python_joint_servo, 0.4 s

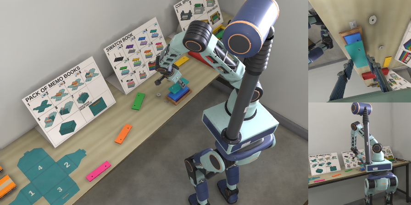R joints -66 38 -33 121 -17 37 122, 403 117 101, 18 -49 -85, 94 34 0, 49. Torso joints 384. Base. Camera -588 758 1292, 59 -29 -76, -45 -89 -1
arm.servo_j([-1.154, 0.670, -0.574, 2.107, -0.302, 0.641, 2.135])
arm.gripper.move(0.049)
torso.move(0.384)
base.move(0.000, 0.000, 0.000)

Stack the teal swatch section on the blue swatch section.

arm.servo_j([-1.135, 0.772, -0.548, 2.097, -0.278, 0.558, 2.158])
arm.gripper.move(0.038)
